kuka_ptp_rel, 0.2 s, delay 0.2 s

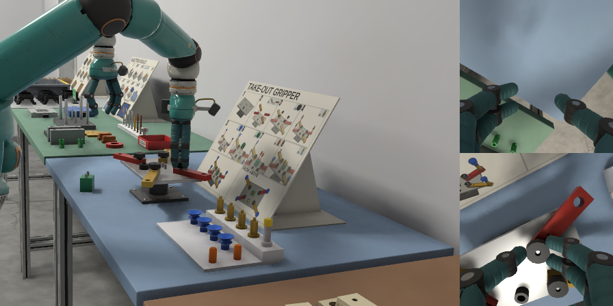R joints 154 55 -119 94 127 -71 159, 526 -109 951, 0 1 -100, -26 -96 -1, 21, tips 0 -20 146, 12 19 147, -12 18 147. L joints 134 104 -81 120 -64 101 -94, 392 334 1005, 0 0 -100, -78 -63 0, 41, tips 0 30 145, 12 -29 146, -12 -29 146. Torso joints 365. Base. Camera 250 -1367 1217, 29 94 -19, 96 -29 5

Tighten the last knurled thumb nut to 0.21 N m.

R: PTP_REL {A1 -0.28, A2 0.16, A3 0.42, A4 0.09, A5 -0.32, A6 -0.06, A7 -1.67}
R: GRIP(27.7)
L: GRIP(41.2)
